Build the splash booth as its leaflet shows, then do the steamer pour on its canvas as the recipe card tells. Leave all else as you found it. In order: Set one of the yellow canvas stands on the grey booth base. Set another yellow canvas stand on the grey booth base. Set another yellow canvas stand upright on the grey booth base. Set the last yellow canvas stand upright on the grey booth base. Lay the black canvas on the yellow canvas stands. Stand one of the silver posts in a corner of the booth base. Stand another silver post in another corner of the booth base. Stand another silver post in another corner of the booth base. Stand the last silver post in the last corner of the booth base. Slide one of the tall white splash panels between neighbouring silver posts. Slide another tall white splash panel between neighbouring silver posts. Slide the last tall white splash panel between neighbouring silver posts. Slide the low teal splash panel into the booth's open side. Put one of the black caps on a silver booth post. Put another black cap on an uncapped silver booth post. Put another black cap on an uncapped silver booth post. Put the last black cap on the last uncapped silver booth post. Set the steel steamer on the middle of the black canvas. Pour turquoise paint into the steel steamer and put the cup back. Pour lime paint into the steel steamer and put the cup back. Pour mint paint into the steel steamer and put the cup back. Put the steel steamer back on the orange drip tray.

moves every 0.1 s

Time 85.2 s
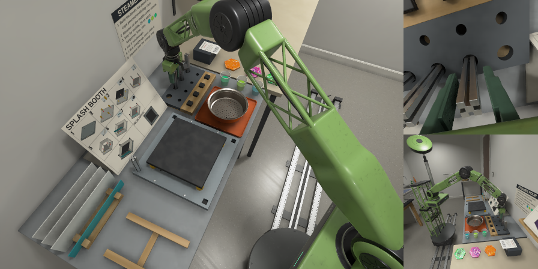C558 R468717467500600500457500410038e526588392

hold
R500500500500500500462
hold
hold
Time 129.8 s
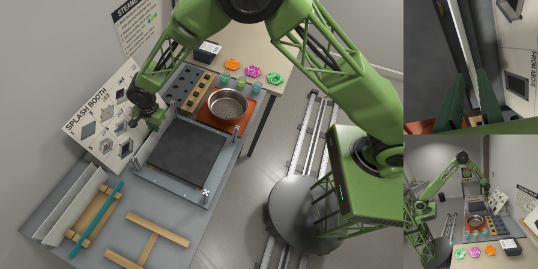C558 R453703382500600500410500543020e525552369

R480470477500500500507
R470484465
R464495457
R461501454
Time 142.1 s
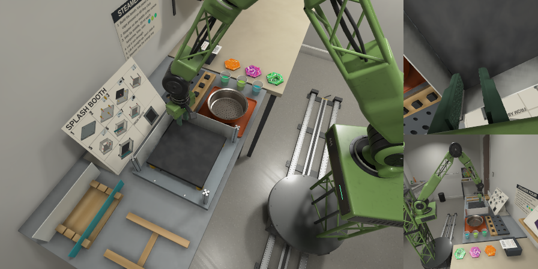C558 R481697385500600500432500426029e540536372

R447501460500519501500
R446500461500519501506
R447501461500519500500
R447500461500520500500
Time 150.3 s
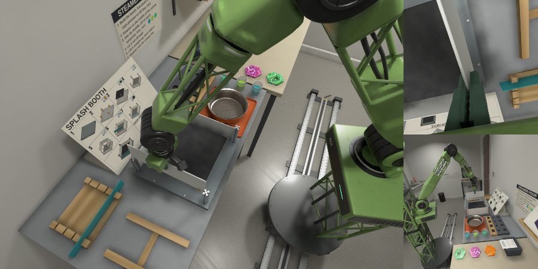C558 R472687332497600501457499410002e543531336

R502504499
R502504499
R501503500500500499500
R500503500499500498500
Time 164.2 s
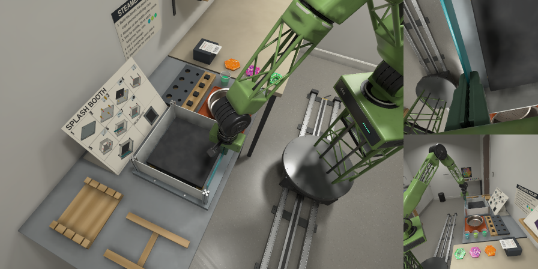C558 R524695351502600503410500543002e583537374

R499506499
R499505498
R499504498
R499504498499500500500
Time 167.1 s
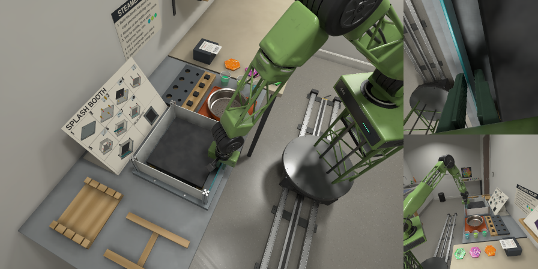C558 R524726350500600500410500543014e567557368

hold
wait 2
R500491500
R500481501500499500500
R501469507500496500500
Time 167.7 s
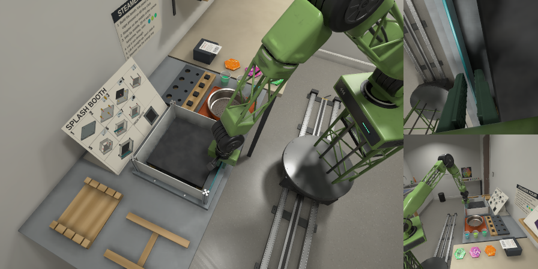C558 R524722350500600500409500542014e569554369

R502462514500491500500
R503455525500483500500
R504452535500477500509
R501456543500473500500
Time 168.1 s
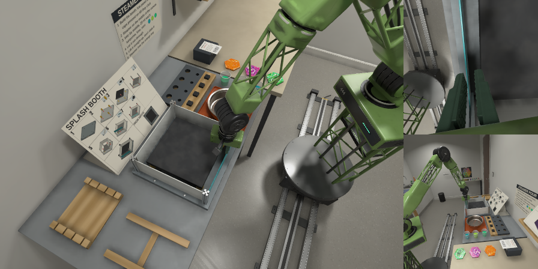C558 R525707358500600500403500525014e578540379

R497462548500471499500
R490473552500470499500
R484483555500470500509
R479494557501470500500
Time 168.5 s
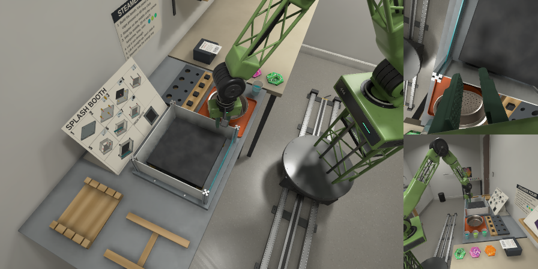C558 R523692379500600499402500483025e583531396

R476502557501471500500
R472510556500472500500
R470515554500474500512
R470521551501476500500
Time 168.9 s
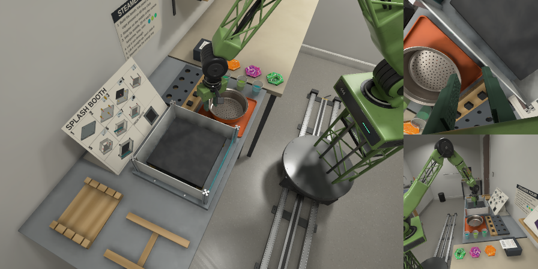C558 R510695406500600499420500440039e575536412

R469526548501478500500
R468529547500480500500
R467531545500482501500
R470530540500483501500
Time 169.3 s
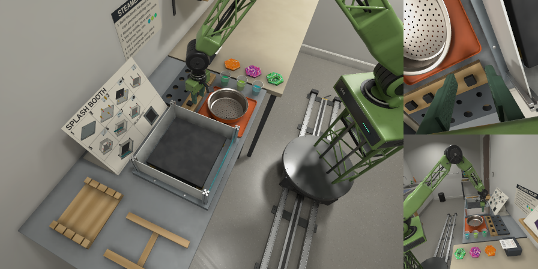C558 R499705424501600499439500421044e563549425

R474526534500485501500
R481519525501490501500
R488513516501494500500
R494505507500497500500
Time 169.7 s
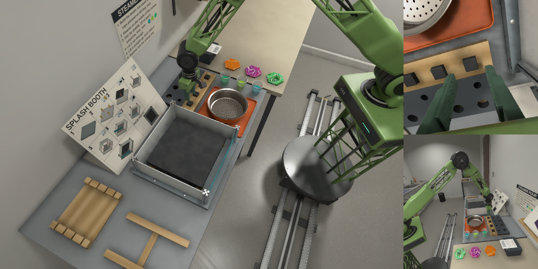C558 R489715438501600500456500410044e556559433

R498502503
hold
hold
hold
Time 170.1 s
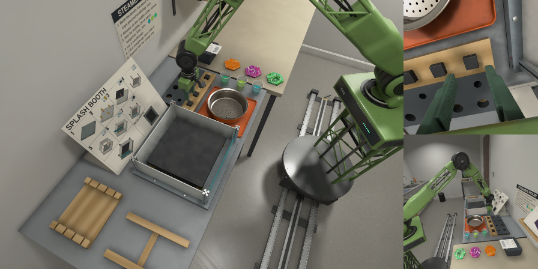C558 R488716439500600500457500410044e556559433

hold
R500510500
R500520500
R499527500
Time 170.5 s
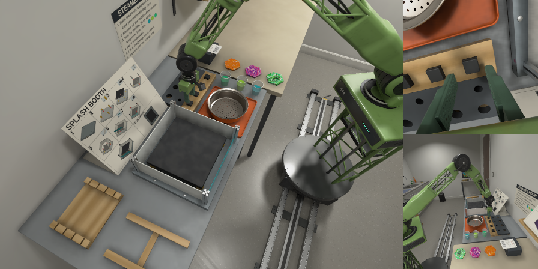C558 R488721439501600500457500410044e554562433

R499526500500499501500
R500524500
R500519500
R500510500
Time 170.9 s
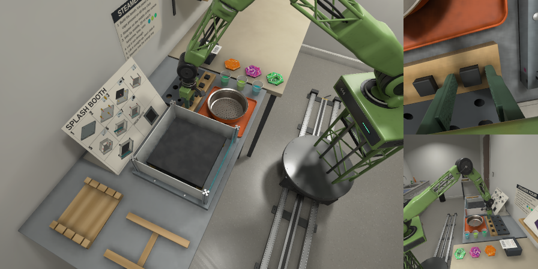C558 R488731439500600500458500409044e550569434

hold
hold
R500500500500500500460
R500500500500500500460
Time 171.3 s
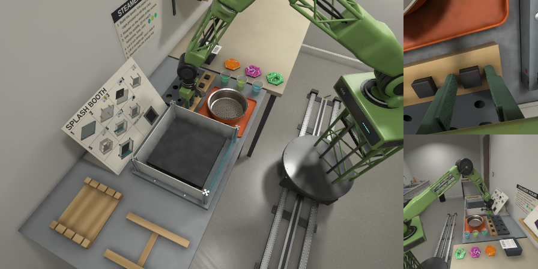C558 R488731439500600500458500409043e549569434

R500500500500500500460
R500500500500500500466
hold
hold
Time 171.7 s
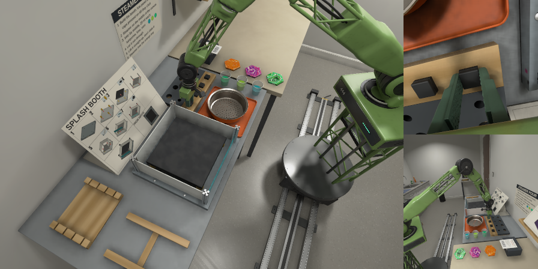C558 R488731439500600500458500409026e549570434

hold
hold
R501490498
R502479495
R507466488
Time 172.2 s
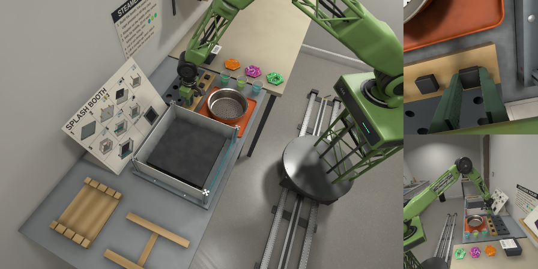C558 R488726438500600500458500409026e551566433

R511458481
R512449473
R510447467
R502454459
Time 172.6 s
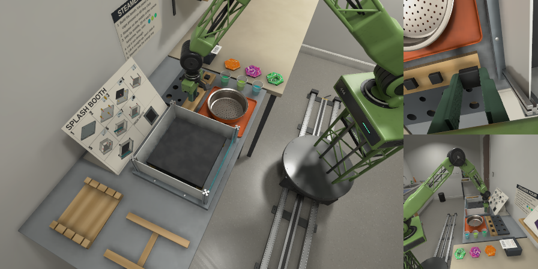C558 R493706427499600500458500409026e562550425

R492464451
R481478445
R474489443
R468497443
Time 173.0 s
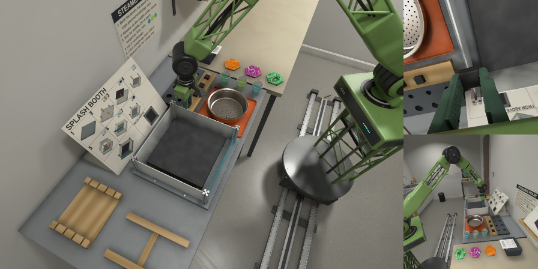C558 R487695408500600500458500409026e565548411

R464500444500500500500
R461500446
R459501448
R458501450
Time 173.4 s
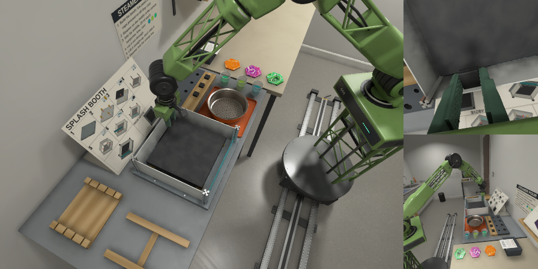C558 R469695382501600500457501409026e558559397

R456501451
R454501452
R454501454
R457501457
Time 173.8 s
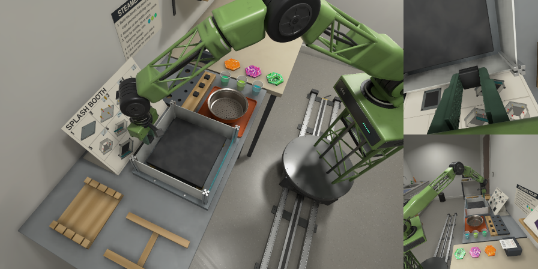C558 R450695361501600500458501409026e549577385

R463500462
R472500472
R481501483
R491501493
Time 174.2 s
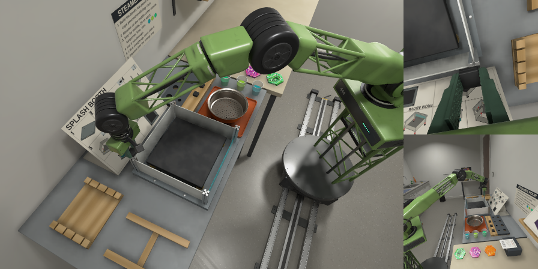C558 R438695349501600500458500409026e543594378

R497501498
hold
R500499500
R500501500
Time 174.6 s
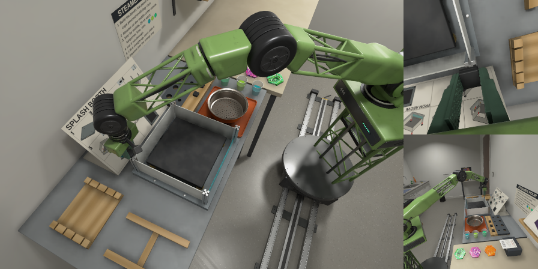C558 R437695348500600500458500409026e542595378

R500508500
R499517500
R499518499
R500515499
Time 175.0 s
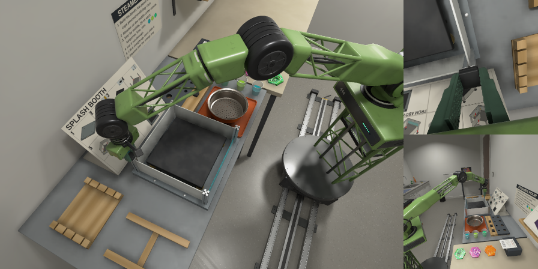C558 R437701348500600500458500409026e541598377

R500512500
R500511500
R500510500
R500511500
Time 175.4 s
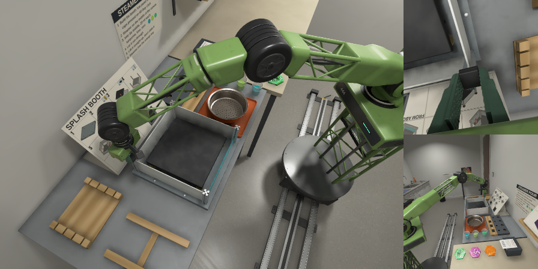C558 R437704348500600500458500409026e541600377

R499512500
R500511500
R500506500
R500502500
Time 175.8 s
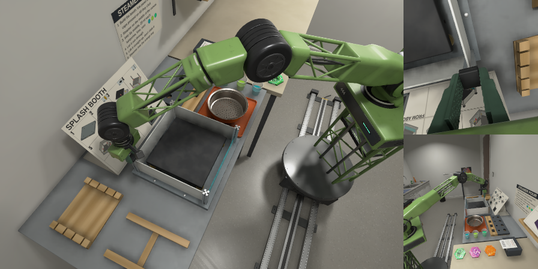C558 R437704348500600500458500409026e541600377

R500501500
hold
hold
R500501500500500500516
hold
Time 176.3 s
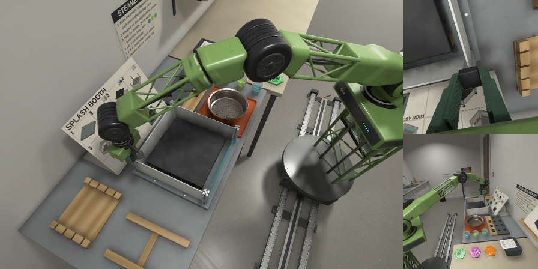C558 R437704348500600500458500409033e541600377

hold
hold
hold
hold
R500491500
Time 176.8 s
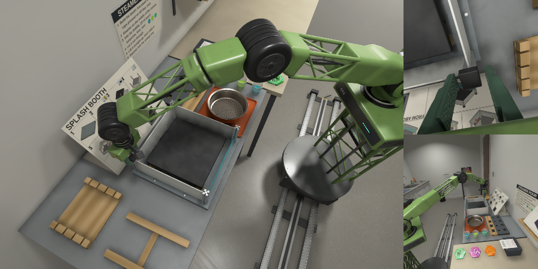C558 R437704348500600500458500409042e541600377

R501481502
R509476510500500500503
R519479521
R530486534
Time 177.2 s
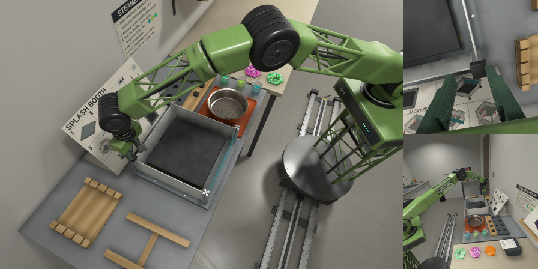C558 R441696352500600500458500409045e544589380

R538494543
R542499547
R543499547
R543499548
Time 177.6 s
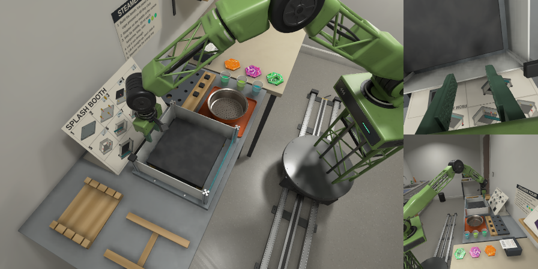C558 R456695369500600500458500409045e553568391

R542499548
R541500549
R540499549
R538500551
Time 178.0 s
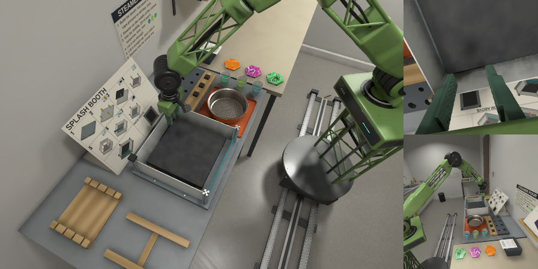C558 R474695389500600500458500409045e561553403

R535501553
R529505555
R523510556
R517517557
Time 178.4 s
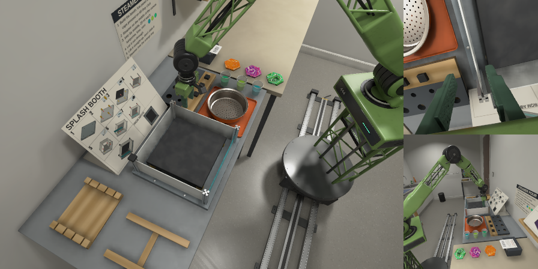C558 R489697415500600500458500409045e565546417

R513523558
R510527557500501500500
R507528555
R506526550
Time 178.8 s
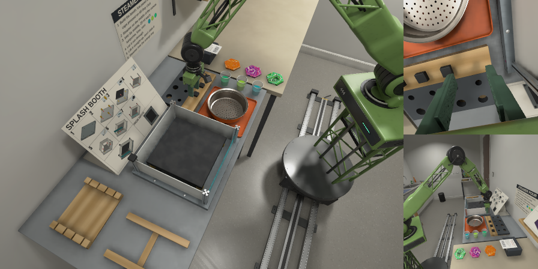C558 R494707439500600499457499410045e562551433

R504524544
R503517533
R502511521
R501506510
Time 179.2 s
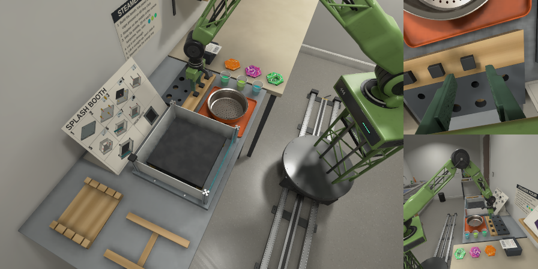C558 R496715454500600499457499410045e560556444

hold
hold
hold
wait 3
R500500499
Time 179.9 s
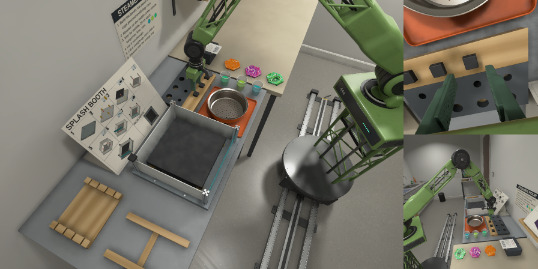C558 R496716455500600500457500410045e559556444

hold
hold
hold
R500509500
R500520500
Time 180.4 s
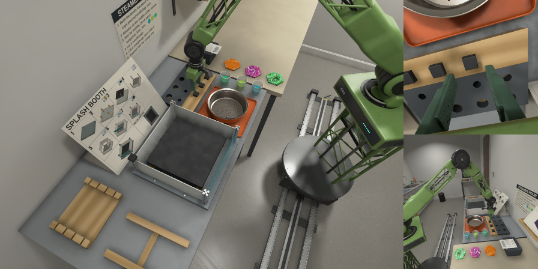C558 R496717454500600500457500410045e559557444

R499527500
R500528500
R500524500
R500519500
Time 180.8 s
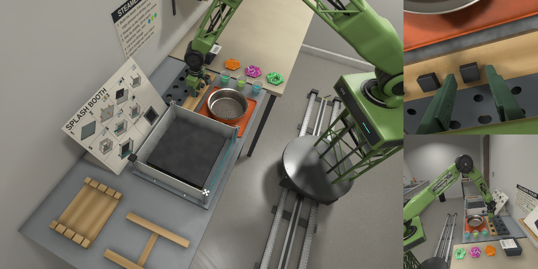C558 R496727454500600500457500410045e553565445

R500510500
R500503500500499500500
hold
R500500500500500500460
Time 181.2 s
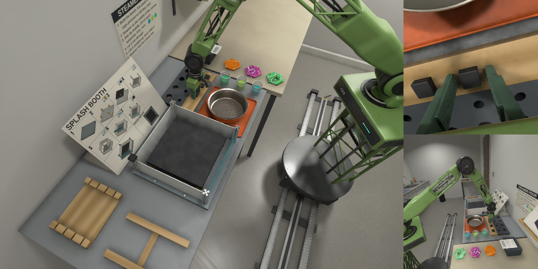C558 R496731454500600500458500409045e552567445

R500500500500500500460
R500500500500500500460
R500500500500500500466
hold
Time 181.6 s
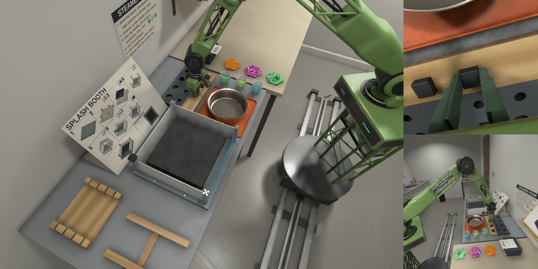C558 R496731454500600500457500410026e552567445

hold
hold
hold
R500492497
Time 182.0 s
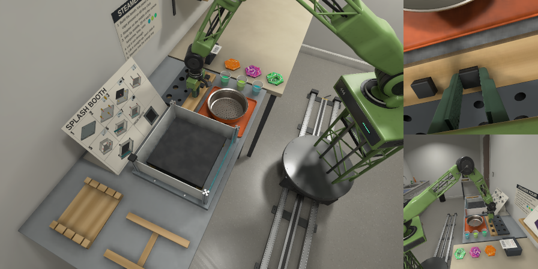C558 R496731454500600500457500410026e552567445

R501483492
R502474479
R503470466
R504466457
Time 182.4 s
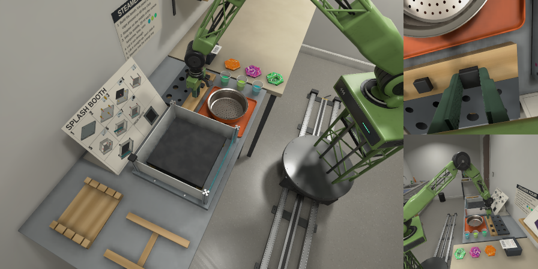C558 R496719443500600500457500410026e556559439

R505463452
R505463449
R505466448
R505470446
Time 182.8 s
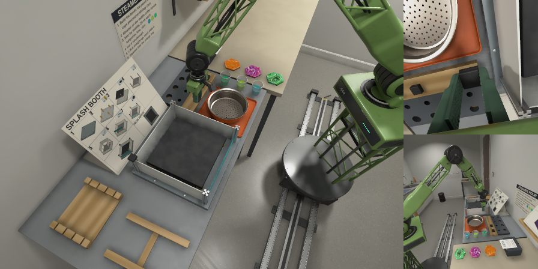C558 R498704422500600500457500410026e564548423

R505474443
R506480440
R506485439
R505491438
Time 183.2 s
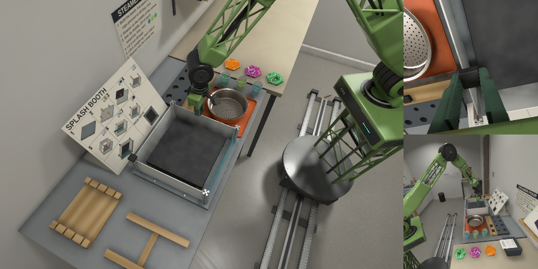C558 R500696396500600500457500410026e570541407

R505495438
R506498438
R506499437
R506500437
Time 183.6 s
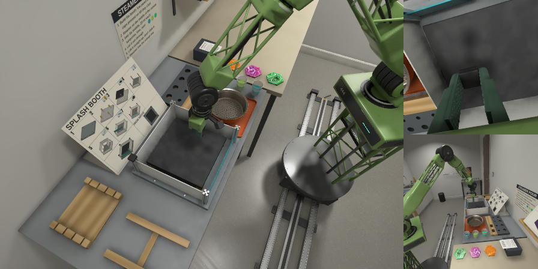C558 R502695369500600500457500410026e573542390

R506500437
R505500437
R505500437
R506500438
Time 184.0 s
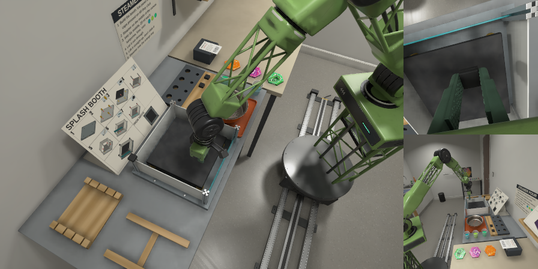C558 R505695342500600500457500410026e576545373

R506500439
R505500443
R504501450
R504500464
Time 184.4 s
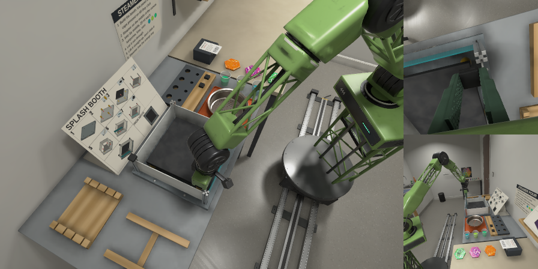C558 R506695321500600500457500410026e578549359

R502500477
R501500489
hold
hold
